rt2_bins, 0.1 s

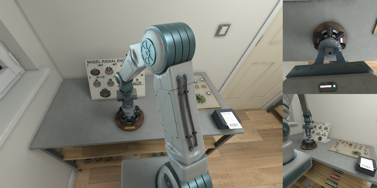R 474 183 147, 0 0 -100, 7 -100 0, 35. Base. Head -5 48. Camera 2 143 767, 67 -6 -74, -9 -100 0

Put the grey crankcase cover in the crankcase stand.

0 128 128 128 128 128 128 198 128 128 128 128 128
